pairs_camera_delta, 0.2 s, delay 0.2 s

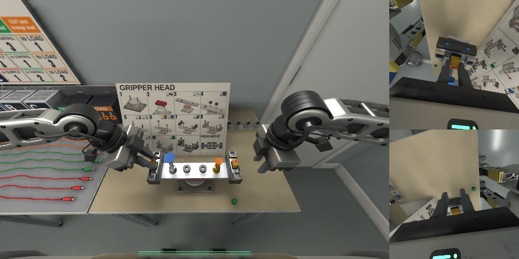R 200 105 396, 0 66 75, 1 75 -66, 29. L -132 101 406, 50 56 66, -1 -75 66, 19. Base. Head 0 49. Camera 1359, 0 -66 -75

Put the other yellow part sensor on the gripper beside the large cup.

R: position x=+0 y=+0 z=+0 | L: position x=-1 y=+1 z=+3 rotation rx=+0.0 ry=-0.1 rz=+0.1 grip=-19 | base forward=+0 left=+0 turn_left=+0.0 | head pan=+0.0 tilt=-0.1
